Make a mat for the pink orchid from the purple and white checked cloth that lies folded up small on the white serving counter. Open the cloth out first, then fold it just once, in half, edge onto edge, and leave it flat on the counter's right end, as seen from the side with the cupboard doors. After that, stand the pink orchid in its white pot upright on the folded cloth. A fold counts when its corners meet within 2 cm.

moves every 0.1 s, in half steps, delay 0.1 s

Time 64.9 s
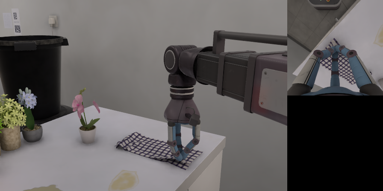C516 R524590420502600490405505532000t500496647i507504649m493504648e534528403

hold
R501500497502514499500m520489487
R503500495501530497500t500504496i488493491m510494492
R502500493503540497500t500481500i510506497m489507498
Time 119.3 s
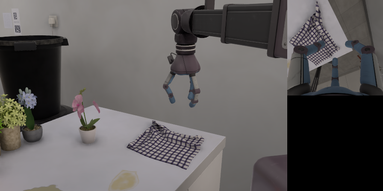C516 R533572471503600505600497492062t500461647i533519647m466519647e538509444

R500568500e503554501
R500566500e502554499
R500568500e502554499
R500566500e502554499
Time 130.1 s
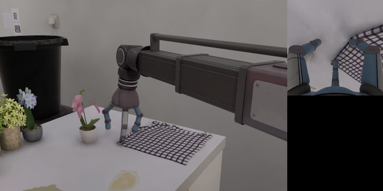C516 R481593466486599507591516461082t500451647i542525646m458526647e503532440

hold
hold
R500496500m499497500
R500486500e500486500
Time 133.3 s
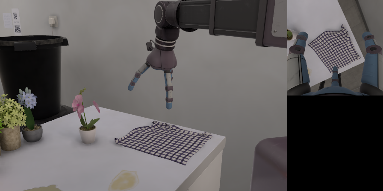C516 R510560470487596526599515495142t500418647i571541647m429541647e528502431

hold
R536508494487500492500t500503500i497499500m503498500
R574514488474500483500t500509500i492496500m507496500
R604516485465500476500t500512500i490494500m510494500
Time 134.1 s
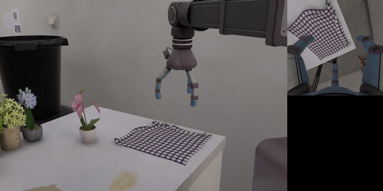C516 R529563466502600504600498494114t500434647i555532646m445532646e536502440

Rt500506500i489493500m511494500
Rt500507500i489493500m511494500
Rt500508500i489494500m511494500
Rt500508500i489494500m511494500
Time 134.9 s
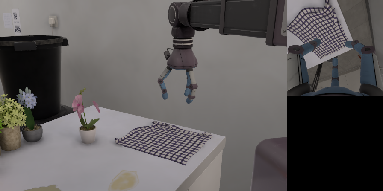C516 R529563466502600503600498494064t500453647i531518646m469518647e536502441

Rt500512500i497498500m503498500
Rt500512500i497498500
Rt500502500i494497499m506496499
Rt500502500i499499500m501500500
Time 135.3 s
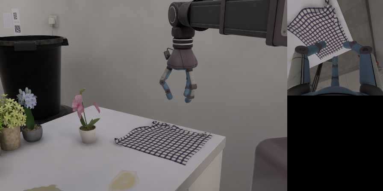C516 R529563466502600503600498494049t500466647i528516646m473516646e536502441

Rt500503499i497498499m503498499
Rt500510497i492495497m508496497
Rt500501500i501501500m499501500
Rt500499501m496502501
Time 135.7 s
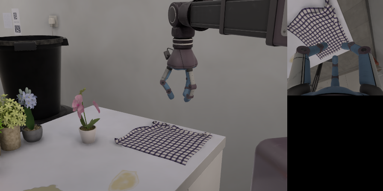C516 R529563466502600503600498494038t500471645i522513645m478513645e536502441

Ri505503502
hold
hold
R502502499
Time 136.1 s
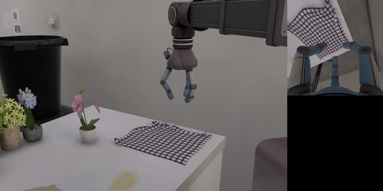C516 R529563466502600503600498494048t500468646i527516646m473516646e536502441

R502510499e500510500
R500526500e500526500
R500544500e500542500
R500560500e500552500
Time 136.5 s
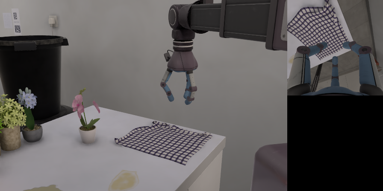C516 R529567466502600503600498494048t500468646i527516646m472516646e536505441

R500568500e500554500
R500566500e500554500
R500566500e500554500
R500568500e500554500
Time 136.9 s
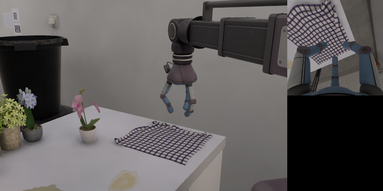C516 R529577466502600503600498494048t500468646i527516646m472516646e536516441

R500566500e500554500
R500566500e500554500
R500562500e500554500
R500550500e500550500
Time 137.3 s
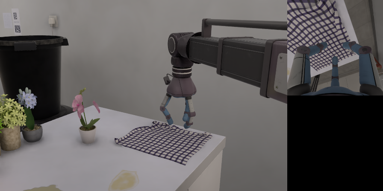C516 R529588466502600503600498494048t500468646i527516646m472516646e536526441

hold
hold
hold
hold
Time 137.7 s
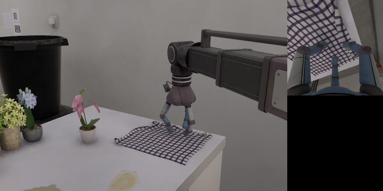C516 R529591466502600503600498494048t500468646i527516646m472516646e536529441

R500506500e500506500
R500516500e500516500
R500522500e500522500
R500516500
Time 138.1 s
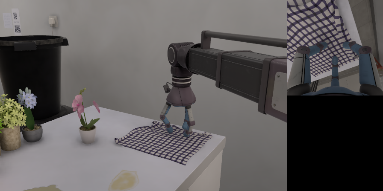C516 R529593466502600503600498494048t500468646i527516646m472516646e536532441

hold
hold
R501500504t500497500i503501500m498501500
R504500505t500492500i507504500m493504500
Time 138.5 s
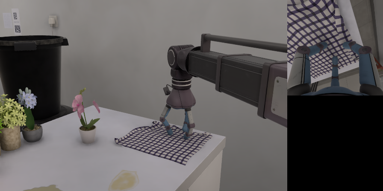C516 R530594466502600503600498494050t500467646i528516647m472516646e536532441

R504500507t500487500i512507500m488507500
R504502505t500484500i515509500m485509500
R504502505498500501500t500482500i516509500m483510500
R504500505t500482500i516509500m480512500
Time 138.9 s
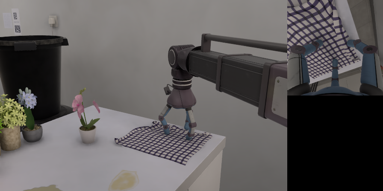C516 R530594467502600503600498494080t500451647i543525647m461522646e537533442

R504500507t500479500i516509500m473516499
R504500507t500480499i515509500m470519497
R506500504t500489500m474516495
R506500504m482512495
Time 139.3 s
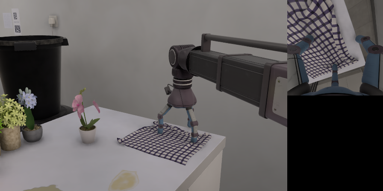C516 R531594469502600502600498494133t500427646i561535647m430540645e538533444

R504500505t500499500m500501500
R504500507m510494503
R504500507t500501499m513492504
R504500507
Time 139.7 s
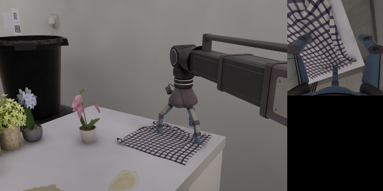C516 R532594470502600502600499494133t500427646i562536647m433539645e538533444

R504500507t500502501i497498501m506496503
R504500507t500511503i485491503m516491504
R504500507t500521503i473484502m527484503
R504500507t500522502i473484500m530483501
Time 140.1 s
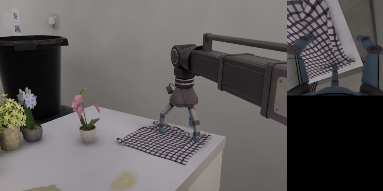C516 R532594470502600502600499494111t500434648i549528650m442533648e539532446

R506502511500500500500t500514500i486492498m522488500
R504504513t500512498i496498497m516492498
R504504513m510495498
R506502511t500508498m507497498
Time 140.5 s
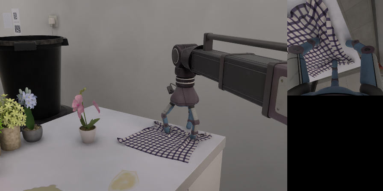C516 R533594471501600500600499494076t500450647i535520647m459523647e539533447

R506500511t500506499m505498499
R505500509t500507499i499499499m505498499
R505500509t500505500m504499500
R504500507501500502500i499500500
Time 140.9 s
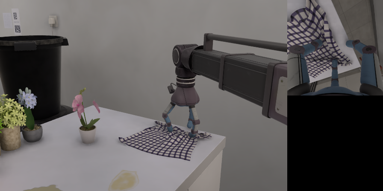C516 R534594473501600501600499494068t500456646i534520646m462520646e540533448

R506500506t500502500
R504500507
R504500507
R504500507
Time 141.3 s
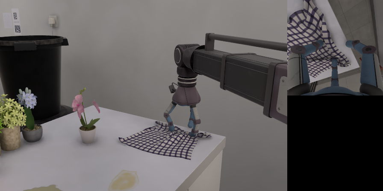C516 R534594474501600501600500494068t500457646i534520646m462520646e541532449

hold
hold
hold
Ri501500500
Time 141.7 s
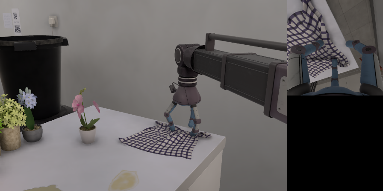C516 R535594474500600501600500494068t500457646i534520646m462520646e542532450

R501498502
R501488502e498488501
R501474502e498474501
R500458500e497460499
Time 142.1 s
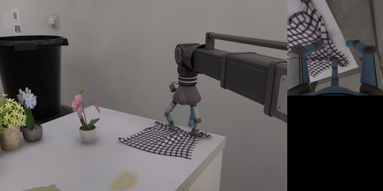C516 R535591475501600501600499494067t500458646i535520646m464520646e542531450

R499442498e497450499
R499434498t500496501i505503501m496503501e497446499
R500434500t500490501i510506501m491505501e497446499
R500434500t500485500i514508500m487508500e498446501
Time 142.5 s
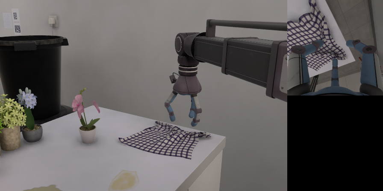C516 R535581475501600502600499494081t500451647i541524647m458524647e541521449

R500434500t500483500i515509500m485509500e498446501
R500434500t500483500i516509500m484509500e500446500
R500434500t500487500i514508500m486508500e498446501
R500432500t500489499e498446501
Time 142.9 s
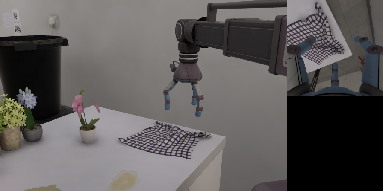C516 R535571475501600502600499494122t500432647i559534647m440534647e541511450

R500436500e498446501
R500446500t500496500e500446500
R500464500t500500501e500464500
Rt500501500
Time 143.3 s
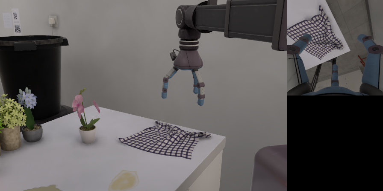C516 R535563474501600502600499494129t500426647i562536647m438536647e541502450

hold
Rt500501500
hold
hold
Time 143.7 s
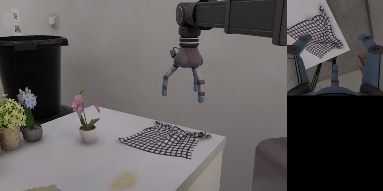C516 R535563474501600501600499494128t500428647i562536647m438536647e541502450

R465498490508494506500t500494500i506503500m494503500
R428496479518488511500t500490500i509505500m491505500
R400494470525482517500
R397492469527482518500
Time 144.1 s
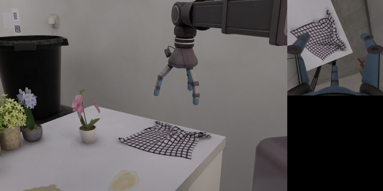C516 R522563471493599512600507502142t500418647i571541647m429541647e536502442

R398488472527482518500i501501500
R403486475525482517500
R433488482516488511500
R467494490508494506500
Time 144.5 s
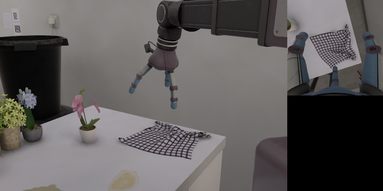C516 R507561468484596523598514512142t500418647i571541647m429541647e528502430

hold
hold
R501502483497484497500t500503500i497498500m502499500
R500504466496470493500t500505500i495497500m504498500
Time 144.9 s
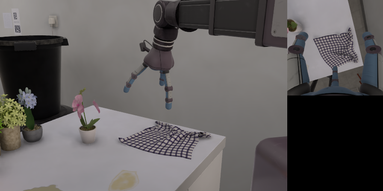C516 R506561466483596522598514517142t500420647i569540647m430540647e527502429

R498506454493458492500
R497506453493458492500t500501500i499499500m501499500
R496506451492456490500t500509502i489494503m511493503
R496506451494456489500t500502501i496498501m503498501
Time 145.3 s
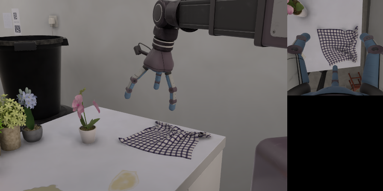C516 R506562457483598514590509542129t500427648i562536649m437536649e527502426

R496504451494456489500t500510502i485492503m514492503
R497504453493458492500t500496499i506503498m495503498
R497504453493458492500t500495498
R497504453493458492500
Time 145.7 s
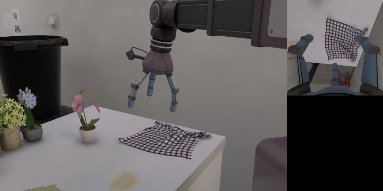C516 R505562449486599507578507562130t500426648i562536648m437536648e525502422

R496504451492456490500
R496502451492456490500
R496502451492456490500
R497502453492458490500
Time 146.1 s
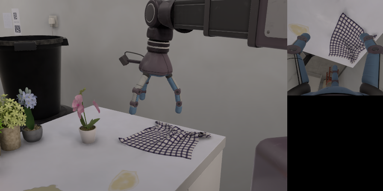C516 R505563440491600500559505581138t500423646i566538647m434538647e522502418

R497502453492458490500
R496500455495460491500
R496500468496472495500
hold
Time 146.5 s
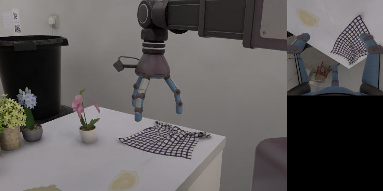C516 R504563432497600495538506592138t500423646i566538647m434538647e519502413

hold
hold
hold
hold
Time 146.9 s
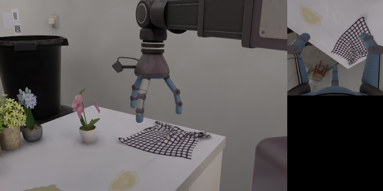C516 R504563431497600494537506593138t500423646i566538647m434538647e519502413

R500504500
R500516500e500516500
R500532500e500532500
R500548500e500544500
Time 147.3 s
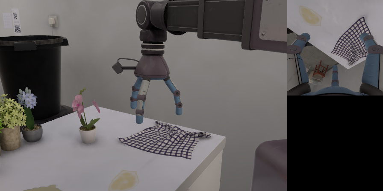C516 R504565431497600494537506593138t500423646i566538647m434538647e519504413

R500562500e499552498
R500566500e499554498
R500566500e499554498
R500568500e500554500
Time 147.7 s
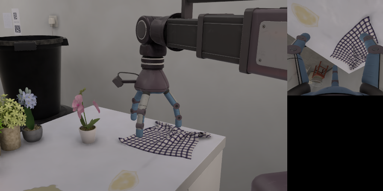C516 R504575431497600495537506593138t500423646i566538647m434538647e519514413

R500566500e500554500
R500568500e500554500
R500566500e500554500
R500558500e500554500
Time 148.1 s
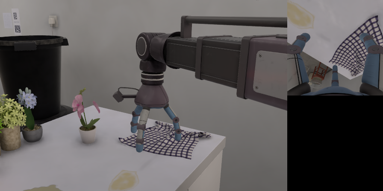C516 R504585431498600495537506593138t500423646i566538647m434538647e519524413

R500544500e501544502
hold
hold
hold
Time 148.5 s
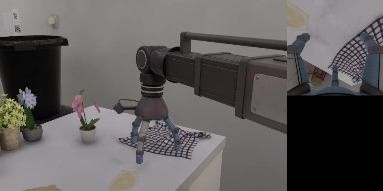C516 R504591431497600494537506593138t500423646i566538647m434538647e519529413

hold
hold
R500502500
R502510499e500510500
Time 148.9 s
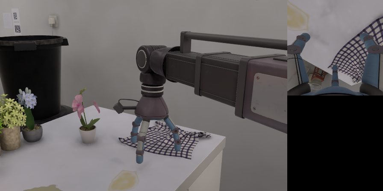C516 R504591431497600494537506593138t500423646i566538647m434538647e519529413

R500518500e500518500
R500522500e500522500
hold
hold
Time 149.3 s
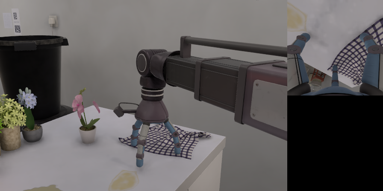C516 R504594431498600495537506593138t500423646i567538647m433538647e518532413

R501500502
R501500502
hold
Ri499500500m500501500
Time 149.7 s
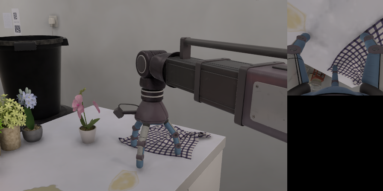C516 R504594431498600495537505593138t500423646i567538647m433538647e518532413

R499500498
R494500489
R487500475498502501500i499500500
R478500459498508501500
